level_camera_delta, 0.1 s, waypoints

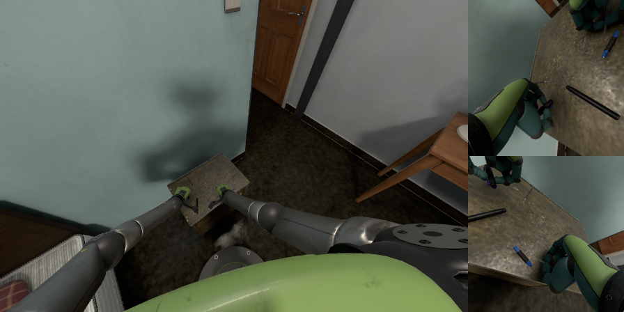R -79 954 377, -1 100 1, -45 -1 89, 0, tips 17 38 106, 19 53 107, 6 45 63, -10 42 56, -22 42 51. L -294 924 356, -25 97 6, -24 0 -97, 3, tips 18 -34 106, 18 -59 107, 7 -45 63, -10 -43 56, -22 -42 51. Camera 949, 0 81 59, 100 0 0

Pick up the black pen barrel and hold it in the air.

R496501494500504500501t501509495i501493497m500499501r500499500l500500500 L500501499500499500497t500495498i501505497m500500500r500500500l501501501
